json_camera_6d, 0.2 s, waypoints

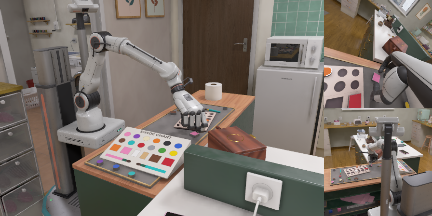R 145 108 1227, 4 94 33, 59 25 -77, 22, tips 23 36 154, 24 97 157, 9 62 105, -14 57 94, -30 56 85. Base. Camera 535, -4 -94 -33
{"arm": {"position": [0.145, 0.108, 1.227], "rotation": [0.806, -0.224, 0.547, 0.590, 0.245, -0.769], "gripper": 0.022, "thumb": [0.023, 0.036, 0.154], "index": [0.024, 0.097, 0.157], "middle": [0.009, 0.062, 0.105], "ring": [-0.014, 0.057, 0.094], "little": [-0.030, 0.056, 0.085]}, "base": [0.000, 0.000, 0.000]}

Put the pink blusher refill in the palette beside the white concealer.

{"arm": {"position": [0.145, 0.109, 1.225], "rotation": [0.807, -0.226, 0.546, 0.589, 0.243, -0.770], "gripper": 0.022, "thumb": [0.024, 0.037, 0.154], "index": [0.023, 0.097, 0.157], "middle": [0.009, 0.062, 0.106], "ring": [-0.014, 0.057, 0.094], "little": [-0.030, 0.056, 0.085]}, "base": [0.000, 0.000, 0.000]}
